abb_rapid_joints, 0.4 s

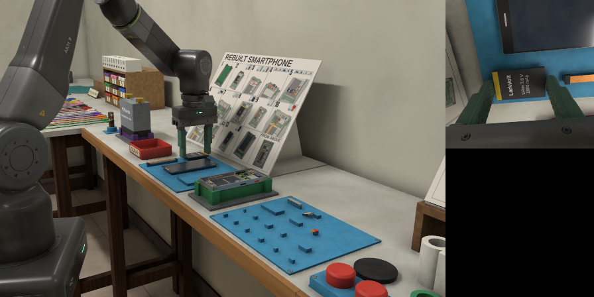R joints -49 37 89 0 55 116, 427 320 21, 0 0 -100, -92 -39 0, 62. Torso joints 345. Camera 340 -779 333, 14 95 -27, 99 -14 0
MoveAbsJ [-48.8,36.9,88.6,0.1,54.6,115.7], vmax, fine, tool0;
g_MoveTo 62.1;
Set_torso [345.4];

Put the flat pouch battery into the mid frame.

MoveAbsJ [-48.6,35.9,88.3,0.1,55.9,115.5], vmax, fine, tool0;
g_MoveTo 57.8;
